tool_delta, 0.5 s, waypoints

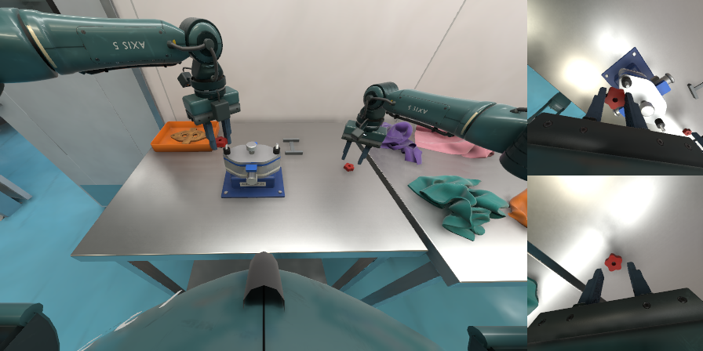R 307 384 474, 0 100 0, -88 0 48, 42. L -112 258 385, 0 100 0, 78 1 63, 31. Base. Head 0 45. Camera 437, 0 70 71, 100 0 0

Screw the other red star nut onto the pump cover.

R502498524500500500500 L508510501500500500469
